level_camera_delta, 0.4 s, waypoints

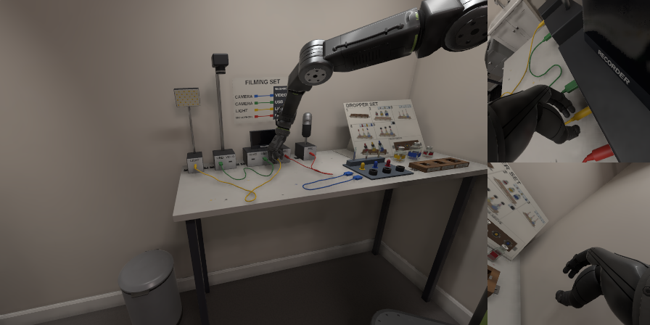R 1003 198 745, 27 69 67, 11 -71 69, 30, tips 12 18 104, 20 61 105, 5 61 105, -8 33 56, -18 33 50. L 147 304 889, 31 94 15, 87 -34 37, 21, tips 12 -23 104, 20 -56 105, 5 -56 105, -9 -34 54, -18 -33 48. Base. Camera 1164, -1 33 94, 100 4 0

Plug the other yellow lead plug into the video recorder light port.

R500500500t500500500i500500500m500500500r500500500l500500500 L500501497498498499501t501500501i500500500m500500500r500500501l500500501
